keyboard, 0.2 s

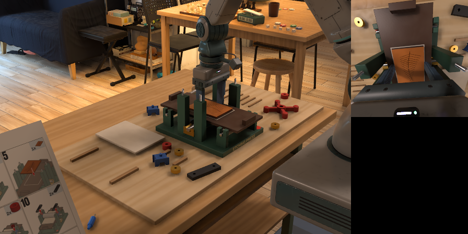R 94 514 1182, 0 100 0, -68 0 -74, 80. Base. Camera 615, -1 42 91, 100 2 0

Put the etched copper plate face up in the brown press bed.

> f2 s1 x10
